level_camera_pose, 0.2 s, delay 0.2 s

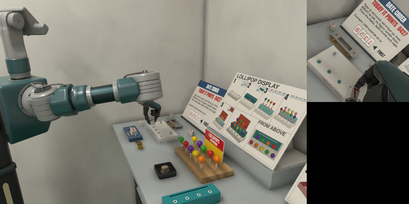R -23 475 1144, 0 100 0, 87 0 50, 11, tips 15 28 124, 16 62 125, 7 45 62, -10 42 56, -22 42 51. Base. Camera 1377, -1 31 95, 100 4 0
R494619536500600500587500550011t500500500i500500500m500500500r500500500l500500500 B500500500

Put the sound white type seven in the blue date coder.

R474619548500600500593500535000t501513497i502487496
